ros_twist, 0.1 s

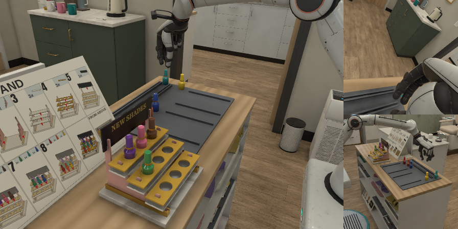R 780 -294 159, -2 1 -100, 73 -68 -1, 21, tips 21 46 176, 34 87 178, 9 88 178, -14 58 93, -30 56 84. Base. Camera 299 673 509, 36 -79 -49, -90 -44 4

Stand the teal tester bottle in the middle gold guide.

twist: {linear: {x: 0.088, y: -0.200, z: -0.058}, angular: {x: 0.00, y: -0.02, z: 0.09}}
gripper: {position: 0.021}
thumb: {thumb_x: 0.000, thumb_y: 0.000, thumb_z: 0.000}
index: {index_x: 0.000, index_y: 0.000, index_z: 0.000}
middle: {middle_x: 0.000, middle_y: 0.000, middle_z: 0.000}
ring: {ring_x: 0.000, ring_y: 0.000, ring_z: 0.000}
little: {little_x: 0.000, little_y: 0.000, little_z: 0.000}
cmd_vel: {linear: {x: 0.000, y: 0.000}, angular: {z: 0.00}}
